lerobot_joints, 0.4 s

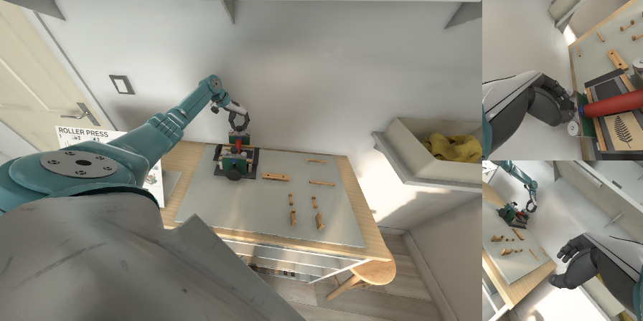R joints 24 77 -24 107 -55 42 126, 451 -295 1164, 27 38 -88, 51 72 47, 40, tips 15 19 125, 24 74 126, 6 74 125. L joints 51 46 -20 53 74 -75 -51, 557 471 1057, 1 0 -100, -82 57 -1, 22, tips 16 -29 124, 24 -65 125, 6 -65 125. Torso joints 447. Base. Head 41 47. Camera 90 52 1503, 51 45 -73, 66 -76 0
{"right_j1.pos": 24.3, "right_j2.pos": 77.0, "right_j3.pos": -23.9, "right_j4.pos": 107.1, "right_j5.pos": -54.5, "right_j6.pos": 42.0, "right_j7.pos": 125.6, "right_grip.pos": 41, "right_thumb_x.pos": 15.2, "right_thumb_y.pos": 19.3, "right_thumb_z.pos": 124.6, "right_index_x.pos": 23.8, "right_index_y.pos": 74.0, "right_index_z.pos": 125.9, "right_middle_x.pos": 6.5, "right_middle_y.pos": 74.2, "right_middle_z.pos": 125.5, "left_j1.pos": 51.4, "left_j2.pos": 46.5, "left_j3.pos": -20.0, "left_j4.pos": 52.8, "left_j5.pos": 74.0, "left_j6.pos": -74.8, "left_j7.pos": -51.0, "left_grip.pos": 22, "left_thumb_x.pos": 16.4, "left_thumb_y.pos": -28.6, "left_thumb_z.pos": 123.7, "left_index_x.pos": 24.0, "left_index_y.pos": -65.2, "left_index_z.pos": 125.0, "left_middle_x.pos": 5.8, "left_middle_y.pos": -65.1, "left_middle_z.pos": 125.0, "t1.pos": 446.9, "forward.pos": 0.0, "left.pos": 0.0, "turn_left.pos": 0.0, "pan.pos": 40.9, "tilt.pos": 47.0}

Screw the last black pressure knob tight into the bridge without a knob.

{"right_j1.pos": 24.1, "right_j2.pos": 77.2, "right_j3.pos": -23.8, "right_j4.pos": 107.2, "right_j5.pos": -54.3, "right_j6.pos": 41.9, "right_j7.pos": 125.4, "right_grip.pos": 42, "right_thumb_x.pos": 15.3, "right_thumb_y.pos": 19.4, "right_thumb_z.pos": 124.6, "right_index_x.pos": 23.8, "right_index_y.pos": 73.8, "right_index_z.pos": 125.9, "right_middle_x.pos": 6.4, "right_middle_y.pos": 73.9, "right_middle_z.pos": 125.5, "left_j1.pos": 58.5, "left_j2.pos": 43.6, "left_j3.pos": -21.8, "left_j4.pos": 41.1, "left_j5.pos": 75.9, "left_j6.pos": -80.4, "left_j7.pos": -66.6, "left_grip.pos": 7, "left_thumb_x.pos": 17.3, "left_thumb_y.pos": -59.4, "left_thumb_z.pos": 110.9, "left_index_x.pos": 21.4, "left_index_y.pos": -48.7, "left_index_z.pos": 119.1, "left_middle_x.pos": 5.4, "left_middle_y.pos": -49.1, "left_middle_z.pos": 118.1, "t1.pos": 446.9, "forward.pos": 0.1, "left.pos": 0.1, "turn_left.pos": 0.0, "pan.pos": 40.8, "tilt.pos": 47.0}
